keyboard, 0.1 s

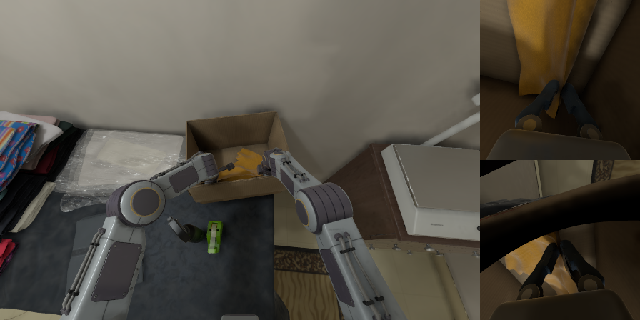R 114 705 285, -1 100 6, 14 6 -99, 2. L -115 703 254, -1 100 6, 14 6 -99, 4. Base. Head 0 63. Camera 761, 0 89 45, 100 0 0

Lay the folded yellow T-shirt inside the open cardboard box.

R> d1 f3 s5 k1 x2 L> f3 s6 k2 x4
